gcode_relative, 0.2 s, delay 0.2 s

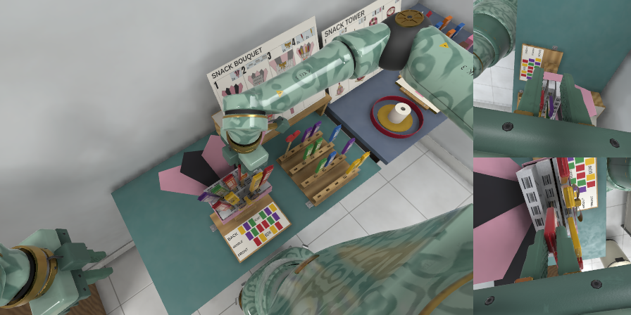R 400 -24 340, 1 6 -100, -100 0 -1, 12. L 358 313 437, 1 -18 -98, 100 -1 1, 22. Base. Camera 190 105 905, 38 -21 -90, -58 -82 -5

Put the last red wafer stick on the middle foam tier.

T1 G91 G1 X0.5 Y-0.1 Z-1.1 A0.0 B0.0 C0.0 S10.3
